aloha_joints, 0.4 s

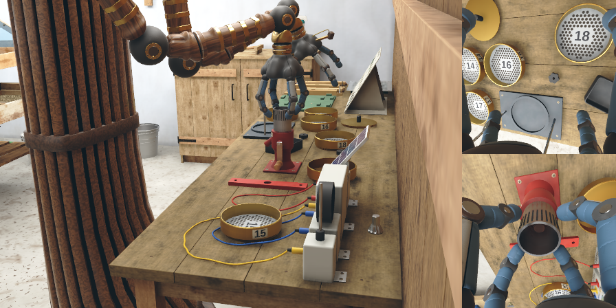R joints -75 30 27 76 -13 -103 90, 431 317 193, 0 0 -100, 75 -66 0, 70, tips 0 -45 179, 46 0 178, 0 45 179, -45 0 179. L joints 27 -1 25 118 0 -91 93, 414 672 238, 27 34 -90, 81 -58 2, 195, tips 0 110 179, 110 0 179, 0 -110 179, -110 0 179. Torso joints 617. Camera 1098 -1181 555, -48 83 -29, 87 49 -4
[0.477, -0.023, 0.430, 2.059, 0.008, -1.587, 1.626, 1.00, 0.000, 0.110, 0.179, 0.110, 0.000, 0.179, 0.000, -0.110, 0.179, -0.110, 0.000, 0.179, -1.313, 0.520, 0.473, 1.329, -0.230, -1.793, 1.568, 0.36, 0.000, -0.045, 0.179, 0.046, 0.000, 0.178, 0.000, 0.045, 0.179, -0.045, 0.000, 0.179, 0.617]

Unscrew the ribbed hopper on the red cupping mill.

[0.476, -0.024, 0.429, 2.059, 0.008, -1.588, 1.626, 1.00, 0.000, 0.110, 0.179, 0.110, 0.000, 0.179, 0.000, -0.110, 0.179, -0.110, 0.000, 0.179, -1.370, 0.536, 0.561, 1.330, -0.282, -1.783, 1.976, 0.36, 0.000, -0.045, 0.179, 0.046, 0.000, 0.178, 0.000, 0.045, 0.179, -0.044, 0.000, 0.179, 0.617]
